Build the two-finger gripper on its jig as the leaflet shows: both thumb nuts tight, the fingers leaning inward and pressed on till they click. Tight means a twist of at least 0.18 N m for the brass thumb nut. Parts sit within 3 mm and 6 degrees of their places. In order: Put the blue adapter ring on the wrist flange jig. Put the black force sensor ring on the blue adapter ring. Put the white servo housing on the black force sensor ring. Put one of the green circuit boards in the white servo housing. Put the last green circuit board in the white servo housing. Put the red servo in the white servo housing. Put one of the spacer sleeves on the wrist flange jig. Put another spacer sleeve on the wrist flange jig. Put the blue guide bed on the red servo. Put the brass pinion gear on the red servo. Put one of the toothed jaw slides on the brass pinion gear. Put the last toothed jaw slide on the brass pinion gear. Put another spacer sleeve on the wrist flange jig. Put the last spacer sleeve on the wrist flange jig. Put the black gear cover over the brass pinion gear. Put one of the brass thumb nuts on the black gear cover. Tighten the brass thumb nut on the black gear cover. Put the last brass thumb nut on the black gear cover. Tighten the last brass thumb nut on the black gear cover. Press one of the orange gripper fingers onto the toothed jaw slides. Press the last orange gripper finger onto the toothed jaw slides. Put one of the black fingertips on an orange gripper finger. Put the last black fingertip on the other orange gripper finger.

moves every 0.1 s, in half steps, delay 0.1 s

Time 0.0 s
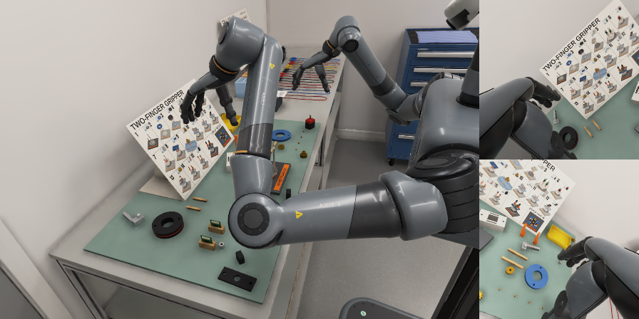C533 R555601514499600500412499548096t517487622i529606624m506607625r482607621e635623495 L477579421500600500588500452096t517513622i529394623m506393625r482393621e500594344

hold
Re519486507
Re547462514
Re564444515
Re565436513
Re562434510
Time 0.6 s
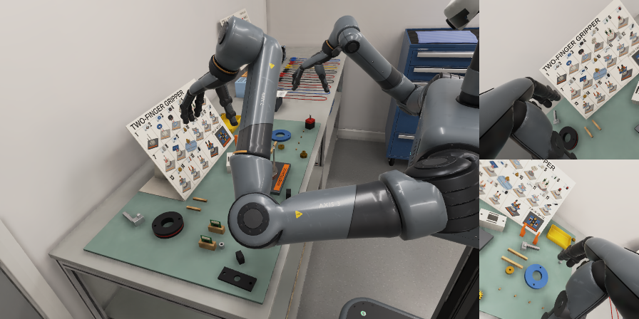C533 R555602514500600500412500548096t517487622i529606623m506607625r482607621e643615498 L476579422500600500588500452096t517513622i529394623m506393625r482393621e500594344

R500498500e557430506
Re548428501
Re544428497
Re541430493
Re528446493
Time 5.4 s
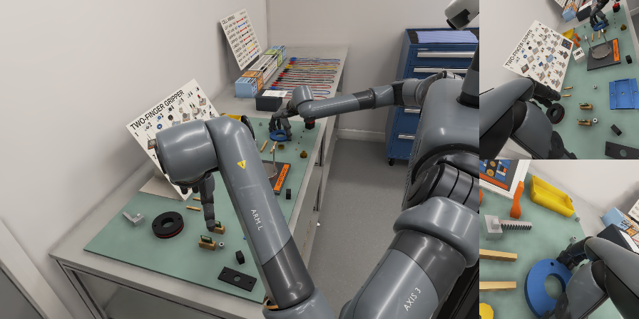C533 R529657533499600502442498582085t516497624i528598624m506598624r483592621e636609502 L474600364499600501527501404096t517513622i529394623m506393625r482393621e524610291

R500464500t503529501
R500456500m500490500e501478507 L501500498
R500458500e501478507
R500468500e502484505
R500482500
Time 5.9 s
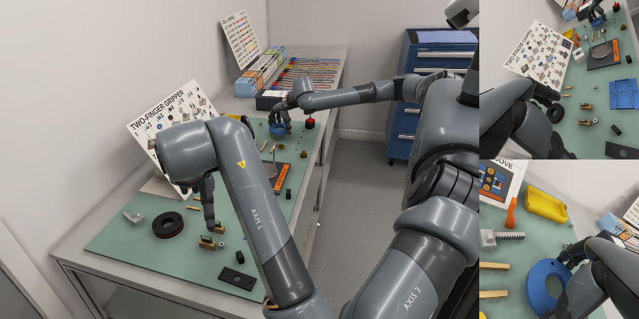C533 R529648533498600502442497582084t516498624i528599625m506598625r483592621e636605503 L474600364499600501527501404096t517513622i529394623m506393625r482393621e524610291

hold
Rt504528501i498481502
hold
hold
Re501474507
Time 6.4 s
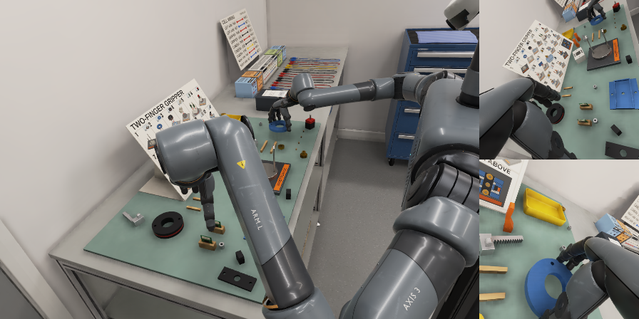C533 R529646533498600502442497582084t517497624i528599625m506598625r483592621e636604504 L474600364499600501527501404096t517513622i529394623m506393625r482393621e524610291

R499498497e500446513
Re500436513
Re502440510
R500500500e497448507
Re493452505
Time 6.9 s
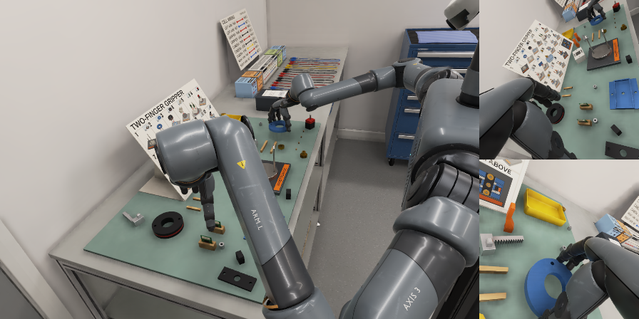C533 R529646533498600502443497582084t517497624i528599625m506598625r483592621e635589506 L474600364499600501527501404096t517513622i529394623m506393625r482393621e524610291

Re496454503
Re496456503
Re497468501
hold
hold
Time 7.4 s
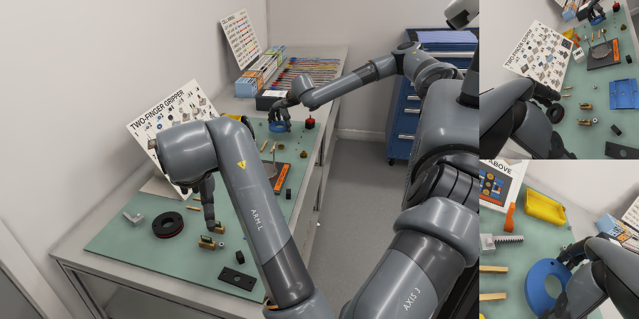C533 R529646533498600502443497582084t517497624i528599625m506598625r483592621e634580507 L474600364499600501527501404096t517513622i529394623m506393625r482393621e523611291

hold
hold
R499482484
R493464468
R490448451
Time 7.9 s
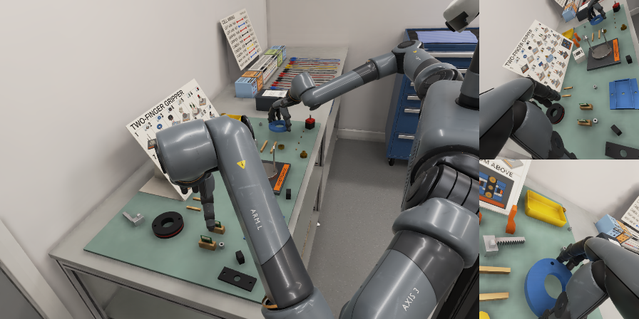C533 R528642530498600502443497582084t517497624i528599625m506598625r483592621e634579507 L474600364499600500527501404096t517513622i529394623m506393625r482393621e523611291

R488442438t502528500
R480442426
R477450415 L500500500
R472456411e462496504
R471462408498498499500
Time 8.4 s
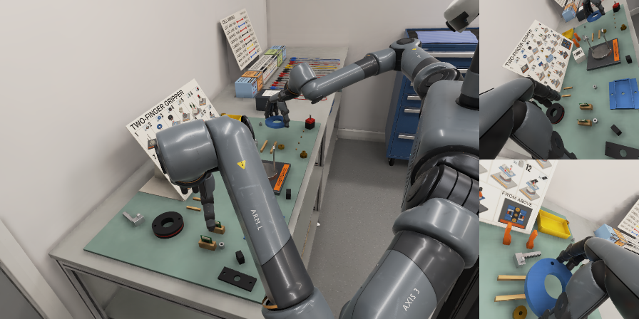C533 R524629511498600502443497582084t517497624i528599625m506598625r483592621e631578507 L474600364499600500527501404096t517513622i529394623m506393625r482393621e523611291

R469466407
R469470407
R467472407
R467474407
R470476406e422506487
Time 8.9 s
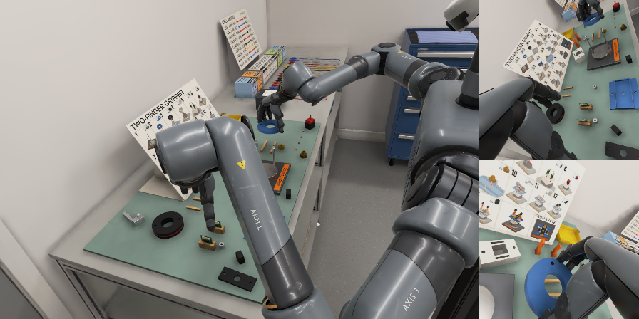C533 R516621485498600501442498582084t517497624i528599625m506598625r483592621e615580507 L474600364499600500527501404096t517513622i529394623m506393625r482393621e524611291

R471478408e422500482
R472484415e425498480
R477494429e435506478
R485510457e463512484
R494522484e487512494
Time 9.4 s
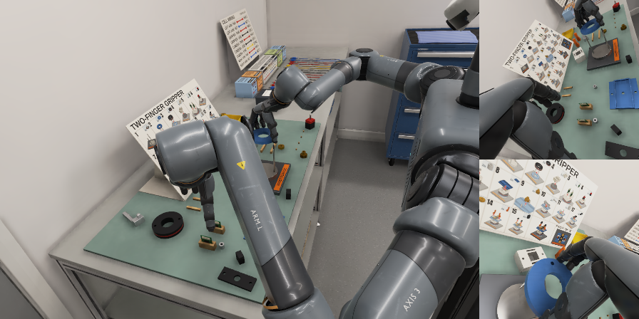C533 R509617463499600502442498581084t517497624i528599625m506598625r483592621e595581501 L474600364500600501527501404096t517513622i529394623m506393625r482393621e524610291

R501518498
hold
hold
hold
R499504502500498500500t501527500
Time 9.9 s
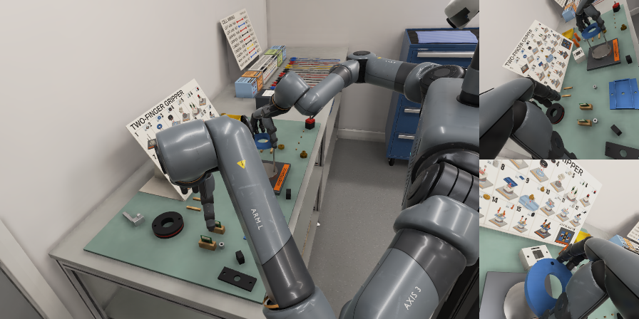C533 R509621462499600501442498581084t517497624i528599625m506598625r483592621e593583501 L474600364500600501527501404096t517513622i529394623m506393625r482393621e524610291

R500512504
R501514503
R500510500
R500506500
hold
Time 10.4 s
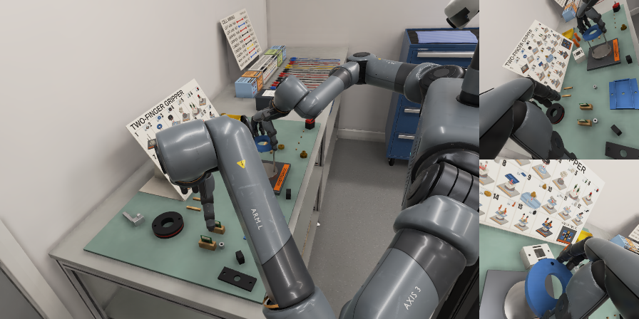C533 R508624463499600501441498581084t516497624i528598625m506598625r483592621e594584501 L474600364500600501527501404096t517513622i529394623m506393625r482393621e524610291

R500498500
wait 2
Rt503527501
R501510498
R501532498
R500550500
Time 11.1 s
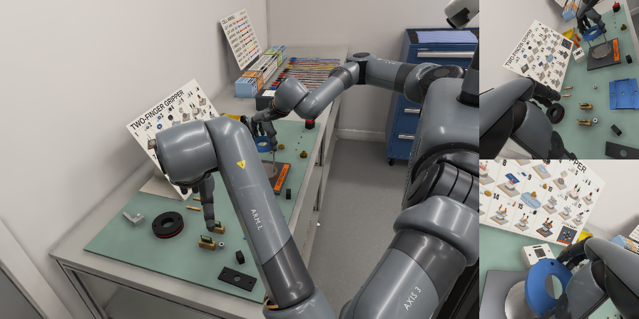C533 R508625463499600502441498581084t516497624i528598625m506598625r483592621e594586501 L474600364499600501527501404096t517513622i529394623m506393625r482393621e524610291

R500560500
R500562500
R501564498e501520498
R501558498
R501548498
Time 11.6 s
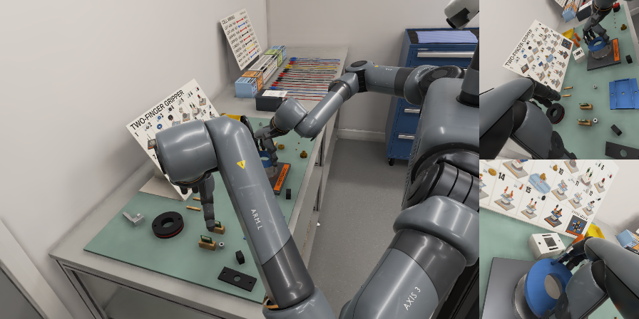C533 R508641463499600502441498581084t516497624i528598625m506598624r483592621e594591500 L474600364499600501527501404096t517513622i529394623m506393625r482393621e524610291

R499536497500500500500
R499522497
R501514498
hold
hold
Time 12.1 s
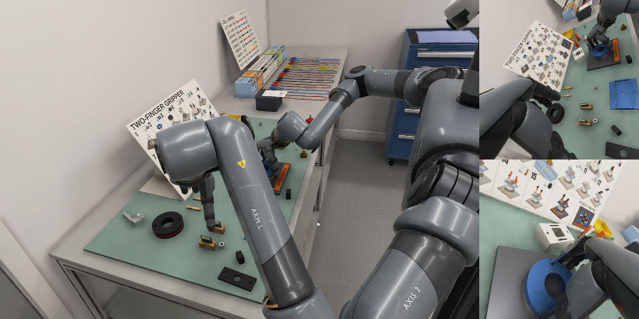C533 R508649463498600501442498581084t516497624i528598625m506598624r483592621e595595500 L474600364499600501527501404096t517513622i529394623m506393625r482393621e524610291

Rt504527501
R498500499
Rt502514501i499491501m500495500
Rt499500500i500501500m500500501
Rt500499500m500501500r500501500
Rt500499500i500501500m500501500r500502500
Rt500499501i500501501m500502500r500503500
Rt500498500i500502500m500503500r500504500
Rt500495499i500504499m500506500r499510500
Rt501496499i500505499m500504500r499510500
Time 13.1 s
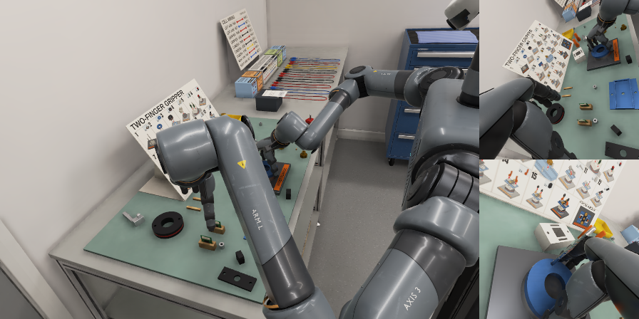C533 R508650463498600501442498581093t516492623i529602625m506602625r483596621e595595500 L474600364499600501527501404096t517513622i529394623m506393625r482393621e524610291

hold
Ri500502499
R500488500 L492508507
R501466498 L481520520500502500500
R498440499i500502499 L468534534500506500500
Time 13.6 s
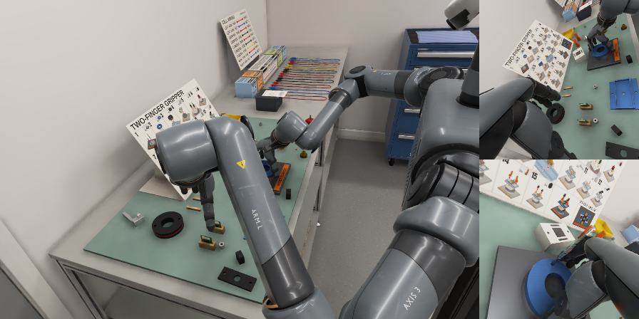C533 R508649463499600501442498581096t517489622i529604624m506605625r482605621e595595500 L473600365499600501527501404096t517513622i529394623m506393625r482393621e524610291

R497424501i500503499e496460505 L457546548500508500500
R497416501i500504499 L449554555500508500500
R497412501i500505498 L444558560502510501500
R504414506501496498500i500501500 L444560562502510501500
R514416518501488498500i500499501 L445562562501510503500
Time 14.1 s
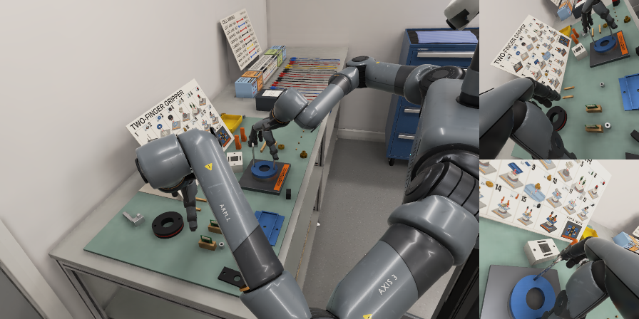C533 R508627463498600501441498581096t517489622i529607623m506605625r482605621e594584501 L459614379501600501519501402096t517513622i529394623m506393625r482393621e516612303

R528430538500472500500i500498501 L444560564501510503500
R546450562500456500500 L446558565501510503500
R558466582498446499500e650454526 L446558565501510503500
R565478587498442499500 L444558564501510503500
R566482585498442499500 L446556561501508503500
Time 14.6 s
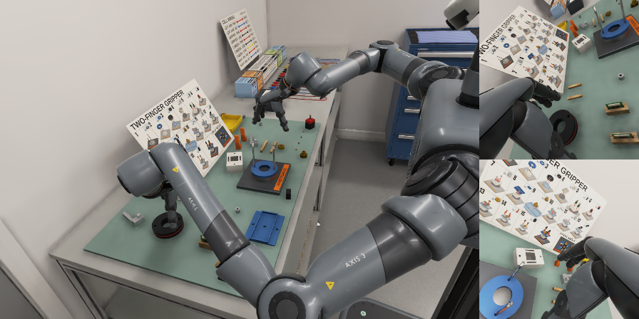C533 R517613475499600501419498559096t517489622i529605624m506605625r482605621e617576507 L445629395501600501510501401096t517513622i529394623m506393625r482393621e509612318

R564484584499442497500 L450554553501508503500
R565482581499442497500 L458546546501508503500
R571478579498444499500 L467534535
R575472565496446498500 L481520522501502503500
R576466541496448498500 L492508507
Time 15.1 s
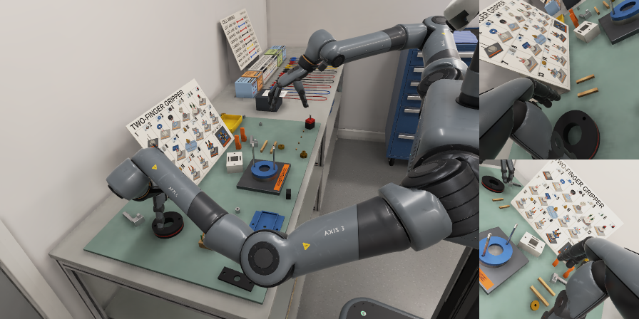C533 R535607498500600500400500508096t517489622i529605624m506605625r482605621e650560500 L433642408500600501503501400096t517513622i529394623m506393625r482393621e504609337

R568466520498456499500
R551472505498470499500
R531482500498482499500
R513494500
R504500502
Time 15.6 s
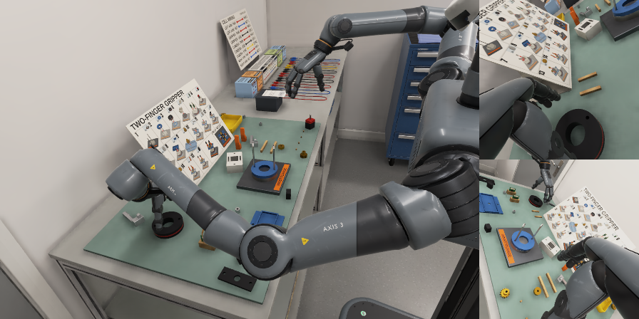C533 R551599503499600499404499473096t517489622i529605624m506605625r482605621e660553492 L432643409499600501502501400096t517513622i529394623m506393625r482393621e504608339

hold
hold
L500516500
L500534500500498500500
L502542501
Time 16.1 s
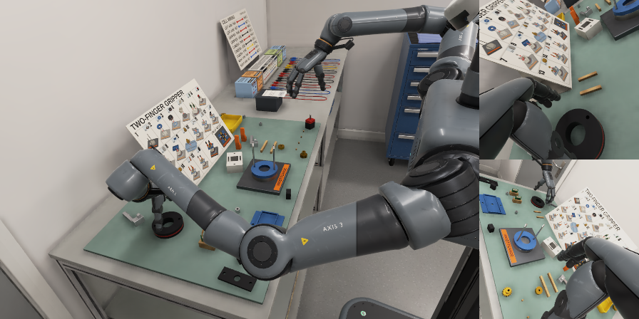C533 R551599504500600499404499473096t517489622i529605624m506605625r482605621e660553492 L432646409499600501503501400096t517513622i529394623m506393625r482393621e505610339

L500540500
L500536500
L500530500502500501500
L500518500
hold
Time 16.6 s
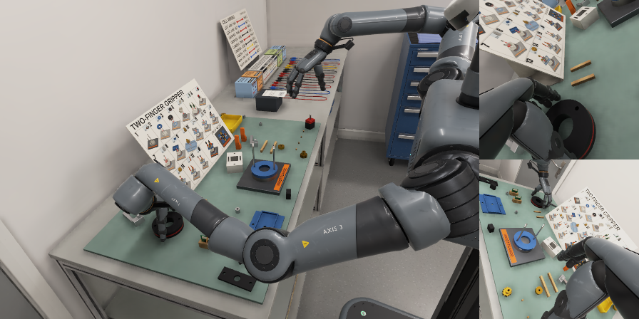C533 R551599504500600499404499473096t517489622i529605624m506605625r482605621e660553492 L432656409500600502503502400096t517513622i529394623m506393625r482393621e506613340

L500498500
Lt500498501i500502501m500503500r500503500
Lt500496501i500504501m500505500r500505500
Li500504501m500505500r500505500
Lt500496501i499506500m500505500r500505500
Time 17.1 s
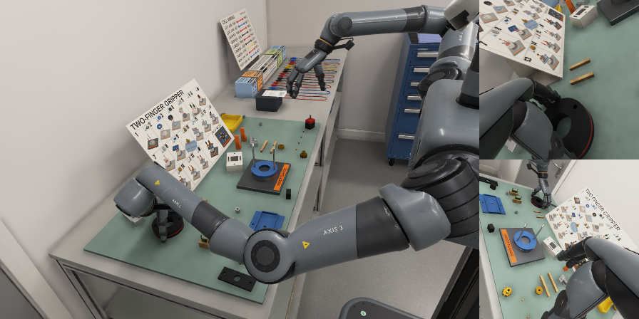C533 R551599504500600499404499473096t517489622i529605624m506605625r482605621e660553492 L432656410499600502503502400096t517510623i529396624m506396625r482396621e506613340

Lt500492501i499506500m500505500r500505500
Li500500501m500505500r500505500
Lt500499500m500505500r500505500
Lt500493501i499508501m500502500r500505500
Lt500480502i499518501m500505500
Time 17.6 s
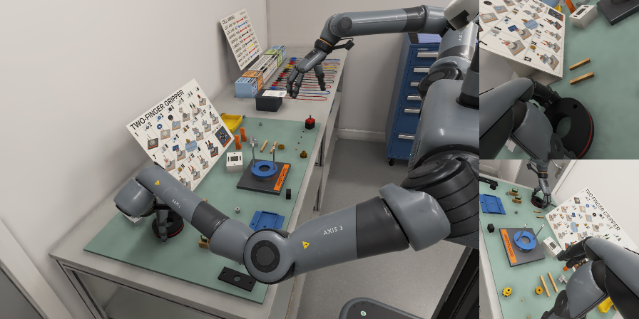C533 R551599504500600499404499473096t517489622i529605624m506605625r482605621e660553492 L432656410499600502503502400090t517506623i529398625m506402624r483404621e506613340

Lt501466501i498522500m500508500
L500496500t502463501i499520501m500510501
L500488500t503463499i498522501m500511500r500502500
L500476500t503464499m500512500
L500462500
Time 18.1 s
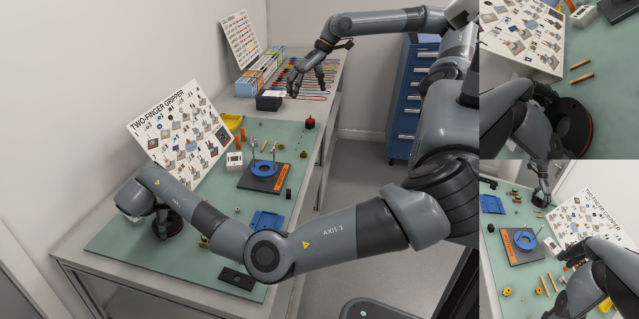C533 R551599504500600499404499473096t517489622i529605624m506605625r482605621e660553492 L432655409499600502503502400084t516503624i528402624m506402625r483408621e506612340

L502454501
L502456501
L501466498
L500482500
L500492500
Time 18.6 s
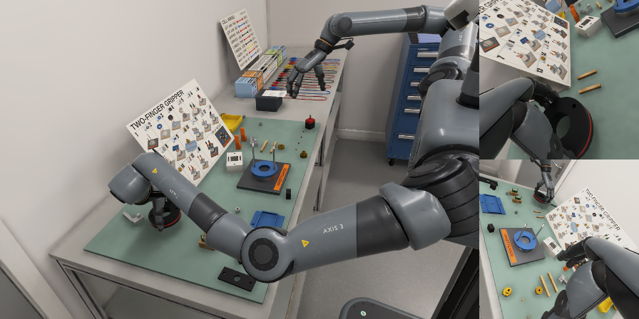C533 R551599504500600499404499473096t517489622i529605624m506605625r482605621e660553492 L432645409499600502503502400084t516502624i528402624m506402624r483409621e505610338

hold
Lt504465500
L505498503
L520490514500502500500
L538480527500506500500
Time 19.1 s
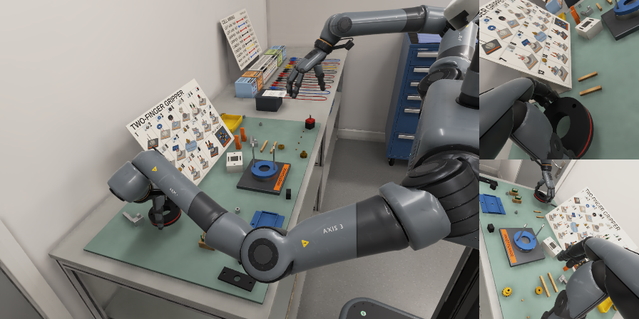C533 R551599504500600499404499473096t517489622i529605624m506605625r482605621e660553492 L432644410499600502503502400084t516503624i528402624m506402624r483409621e505610338

L559470539500514500500
L574464549500518500500
L582458555499520502500
L584456556499522502500
L586458557500522500500
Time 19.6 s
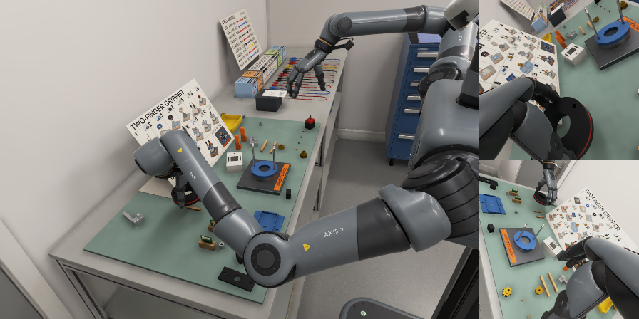C533 R551599504500600499404499473096t517489622i529605624m506605625r482605621e660553492 L450635423498600502488501401084t516503624i528402624m506402624r483409621e506613338

L586458557500522500500
L584458556500522500500
L583456558502522501500e499488530
L585458559502522501500e500486533
L586456557500522500500
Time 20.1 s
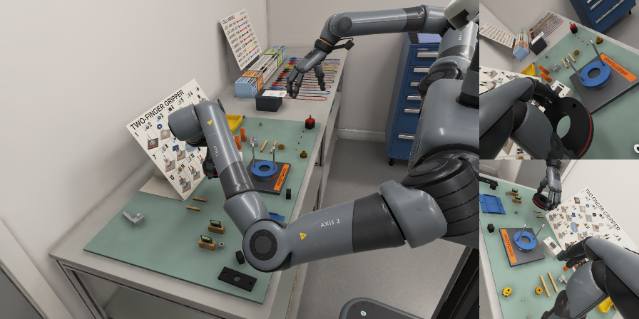C533 R551599504500600499404499473096t517489622i529605624m506605625r482605621e660553492 L473624439497600502468501405084t517503624i528402624m506402624r483409621e506612345

L586458557500522500500
L586458557502522501500
L586464557502522501500
L586470557500520500500t505465499
L576492550500518500500
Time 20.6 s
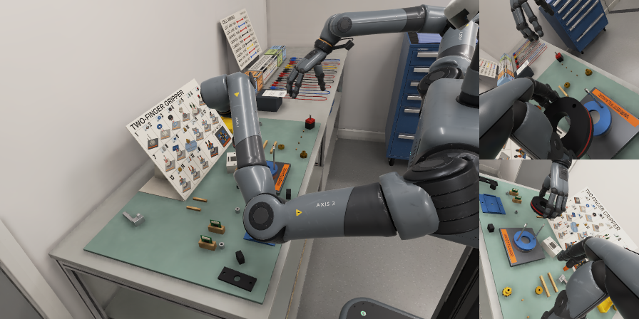C533 R551599504500600499404499473096t517489622i529605624m506605625r482605621e660553492 L499613457497600503447501415084t517503624i528402624m506402624r483409621e507606361

L560516540502516501500
L535532524
L510534507501502498500t502466499i498524501
L501522498
hold
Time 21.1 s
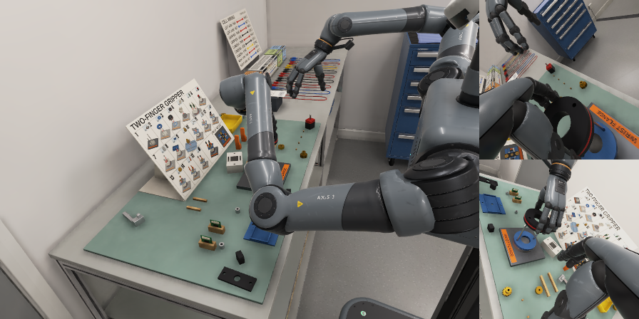C533 R551600504500600499404499473096t517489622i529605624m506605625r482605621e660553492 L508620463497600503441501419084t518502624i528402624m506402624r483409621e510609365

hold
hold
L497502501502502501500
L496506500501504503500
L496508498
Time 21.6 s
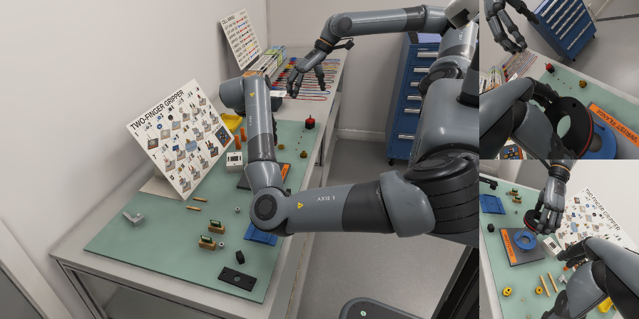C533 R551599504500600499404499473096t517489622i529605624m506605625r482605621e660553492 L507621463497600504440501420084t518503624i528402624m506402624r483409621e510609364

L500508500t501466499
L500506500
hold
hold
L501518498
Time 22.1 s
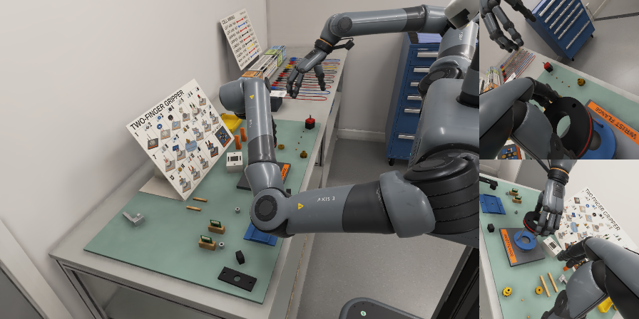C533 R551599504500600499404499473096t517489622i529605624m506605625r482605621e660553492 L507622463496600504440501420084t517503624i528402624m506402624r483409621e510610364

L501540498
L500552500
L500556500
L500558500
L500556500
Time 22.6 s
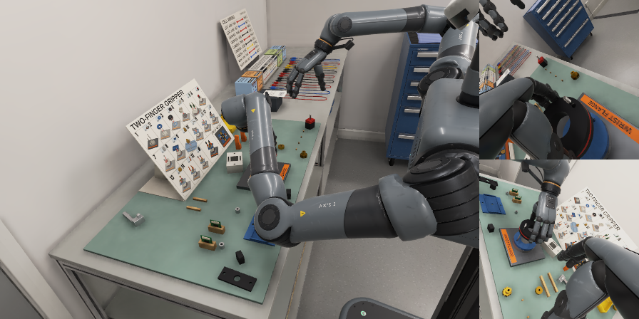C533 R551599504500600499404499473096t517489622i529605624m506605625r482605621e660553492 L507635463496600504440501420084t516503624i528402624m506402624r483409621e512615362

L500544500
L501534498
L501524498
L500516500
hold
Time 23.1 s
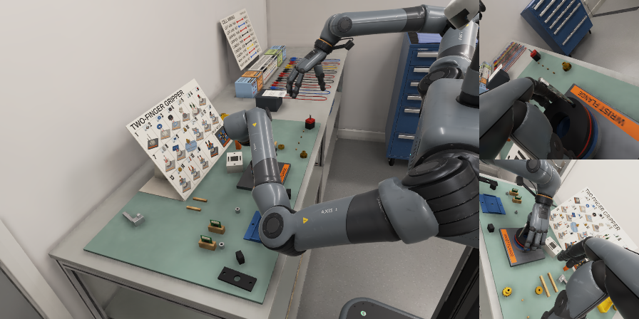C533 R551599504500600499404499473096t517489622i529605624m506605625r482605621e660553492 L507646463496600504440501420084t516503624i528402624m506402624r483409621e514620360

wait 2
L500500500t502483501i499512501m500506500
Lt499500500i500501500m500501500
Lt500501500i500499500m500499500r500499500
Lt500501500i500498500m500498500r500498500
Lt500500501i500498500m500498500r500497500
Lt500501500i500498500m500497500r500496500
Lt500505499i500499501m500495500r499491500
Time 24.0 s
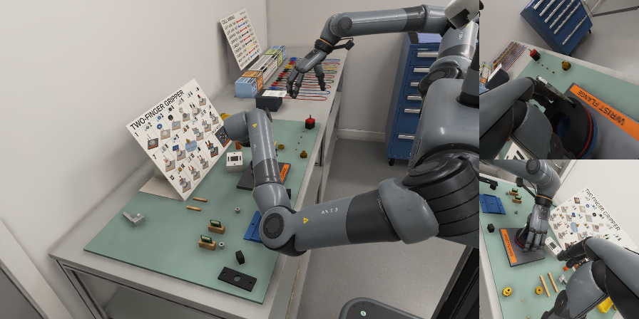C533 R551599504500600499404499473096t517489622i529605624m506605625r482605621e660553492 L507646463496600504440501420090t516506623i529399624m506400624r483407621e514620360

Lt501506498i500499500r499492500
Lt501504499i500498500r499493500
Lr500495500
Lr500497500
Lt500499500
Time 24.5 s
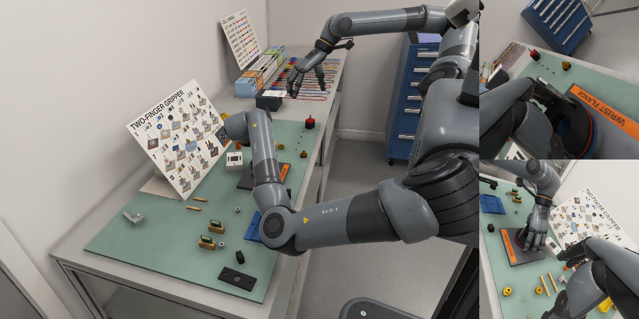C533 R551599504500600499404499473096t517489622i529605624m506605625r482605621e660553492 L507646463496600504440501420096t517512622i529396624m506395624r482395621e514620360

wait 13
Li500499499
hold
hold
hold
hold
Li500497499
hold
hold
hold
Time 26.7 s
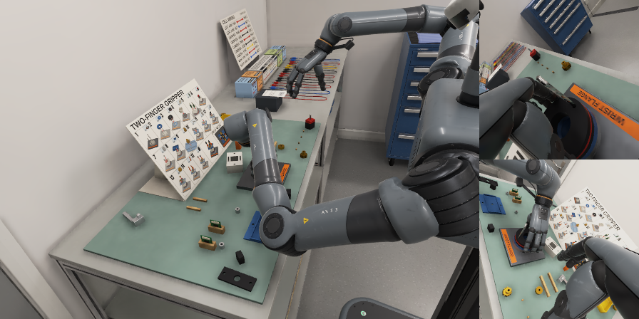C533 R551599504500600499404499473096t517489622i529605624m506605625r482605621e660553492 L507646463496600504440501420096t517511622i529395624m506395624r482395621e514620360

Li500501500
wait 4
Li500498499
hold
Li500497499
hold
hold
